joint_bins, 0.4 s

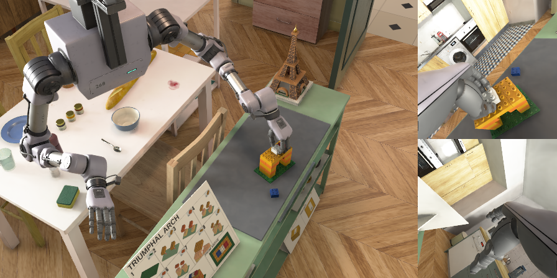R joints -17 17 137 152 53 -161, 455 -290 1103, 54 -45 -71, 79 -1 61, 96, tips 15 -12 123, 26 105 124, 5 106 125, -16 106 122, -40 102 103. L joints -20 45 101 34 -41 17, 405 492 922, 2 -3 -100, -100 -6 -1, 25, tips 15 -25 124, 22 -65 125, 5 -65 124, -12 -43 56, -28 -40 51. Torso joints 604. Base. Camera 1311 -481 2356, -57 40 -72, 59 80 -3

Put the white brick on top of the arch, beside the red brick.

128 128 128 128 128 128 255 128 128 128 128 128 128 128 128 128 128 128 128 128 128 128 128 129 129 128 128 129 26 127 135 133 128 124 130 128 124 130 128 128 128 128 128 128 128 128 128 128
